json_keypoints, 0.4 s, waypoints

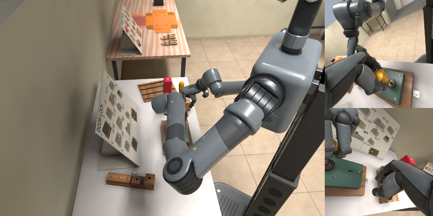R 424 -55 143, 1 1 -100, 98 18 1, 24, tips 17 26 124, 25 67 125, 6 67 125, -13 40 67. L 382 105 166, 0 -1 -100, 12 99 -1, 37, tips 17 -19 123, 26 -72 125, 6 -72 125, -14 -43 56. Base. Camera 22 803 1005, 40 -61 -69, -84 -54 -1
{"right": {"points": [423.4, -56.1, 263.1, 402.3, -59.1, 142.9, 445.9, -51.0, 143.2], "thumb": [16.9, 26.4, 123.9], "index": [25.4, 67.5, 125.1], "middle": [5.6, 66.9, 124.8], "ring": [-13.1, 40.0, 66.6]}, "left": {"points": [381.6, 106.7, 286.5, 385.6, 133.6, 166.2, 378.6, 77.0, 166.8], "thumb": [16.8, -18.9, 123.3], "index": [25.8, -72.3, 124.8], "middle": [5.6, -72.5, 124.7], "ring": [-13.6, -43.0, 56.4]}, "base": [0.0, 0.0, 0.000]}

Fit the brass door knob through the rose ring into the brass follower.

{"right": {"points": [423.3, -56.3, 263.1, 402.1, -59.2, 143.0, 445.9, -51.0, 143.3], "thumb": [16.7, 25.5, 124.0], "index": [25.5, 67.3, 125.0], "ring": [-13.1, 39.9, 66.7]}, "left": {"points": [381.7, 106.8, 276.9, 385.1, 126.6, 156.7, 379.6, 84.4, 157.1], "thumb": [18.9, -44.8, 116.4], "index": [24.9, -58.6, 121.7], "middle": [5.6, -58.8, 120.5], "ring": [-13.5, -43.1, 56.4]}, "base": [0.1, 0.0, 0.000]}
